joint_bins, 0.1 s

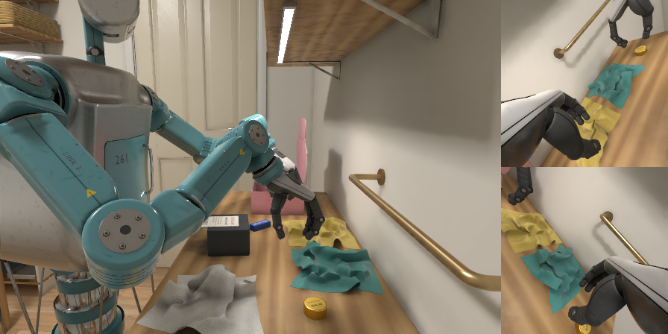R joints 54 23 -49 109 25 -91 43, 534 -84 124, 0 0 -100, 98 21 0, 40, tips 15 19 124, 21 74 125, 4 74 126. L joints 48 40 -38 116 42 -83 26, 518 182 131, 0 1 -100, -92 39 1, 40, tips 15 -19 124, 21 -74 125, 4 -74 125. Torso joints 260. Base. Camera 480 -686 378, -6 98 -19, 100 6 0

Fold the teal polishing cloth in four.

127 127 127 123 126 131 128 107 128 128 128 128 128 128 128 128 128 131 119 122 119 123 132 125 107 128 128 128 128 128 128 128 128 128 128 128 128 128
